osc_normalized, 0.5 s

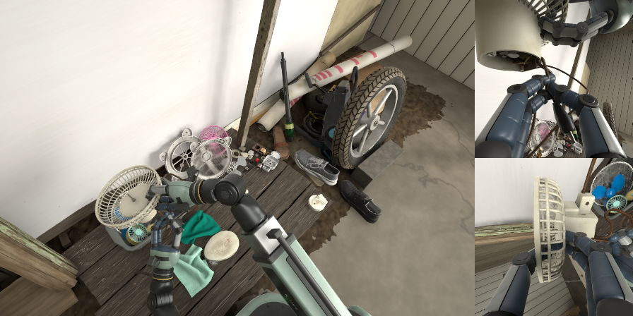R 635 -35 606, 68 54 -49, -37 -32 -87, 0, tips 0 7 138, 12 22 149, -12 20 149. L 603 -60 495, 59 -63 51, -79 -57 22, 0, tips 0 -4 140, 12 -6 147, -12 3 143. Camera 250 83 1340, 36 -43 -82, -68 -72 8

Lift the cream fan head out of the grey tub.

[0.000, 0.000, 0.000, 0.000, 0.000, 0.000, 1.00, 0.000, 0.000, 0.000, 0.000, 0.000, 0.000, 0.000, 0.000, 0.000, 0.000, 0.000, 0.000, 0.000, 0.000, 0.000, 1.00, 0.000, 0.000, 0.000, 0.000, 0.000, 0.000, 0.000, 0.000, 0.000]
